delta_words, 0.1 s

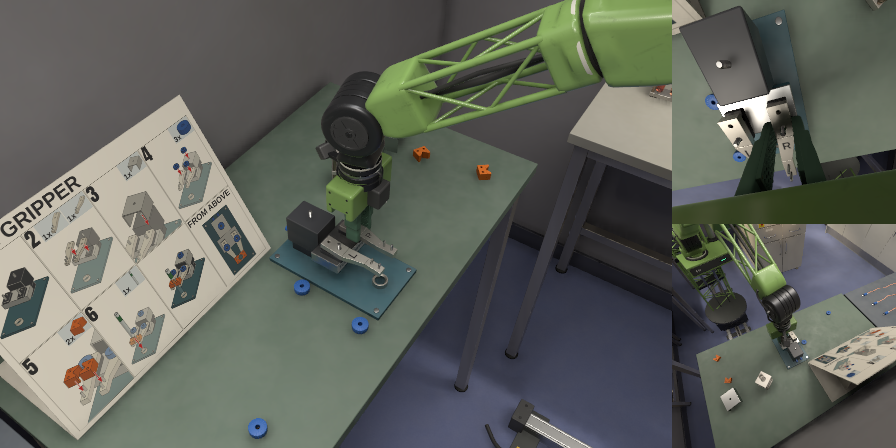R 27 777 705, 0 100 0, 58 0 82, 21. Base. Camera 844, -1 73 68, 100 1 0

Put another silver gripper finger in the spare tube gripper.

R down 1 open 11 B500500500
